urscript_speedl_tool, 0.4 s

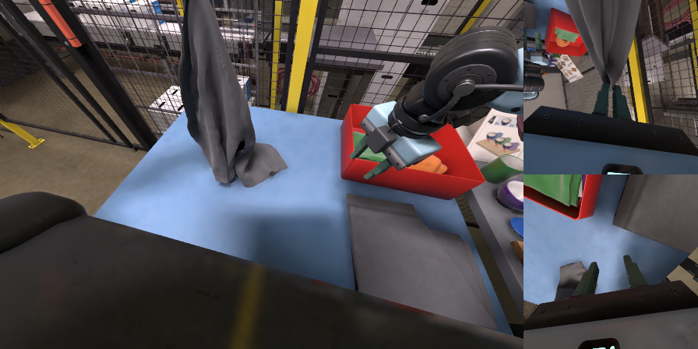R 227 303 245, -7 99 12, 36 14 -92, 45. L -123 23 405, 75 46 48, -34 -34 87, 9. Base. Head 14 54. Camera 500, 0 81 58, 100 0 0

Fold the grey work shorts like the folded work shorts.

speedl(in_tool([0.000, 0.000, 0.000, 0.00, 0.00, 0.00]), a=5) # right
rq_move(150) # right
speedl(in_tool([-0.010, -0.004, 0.023, -0.45, 0.20, 0.41]), a=5) # left
rq_move(242) # left
set_base([0.000, 0.000, 0.000])
set_head([0.00, 0.00])
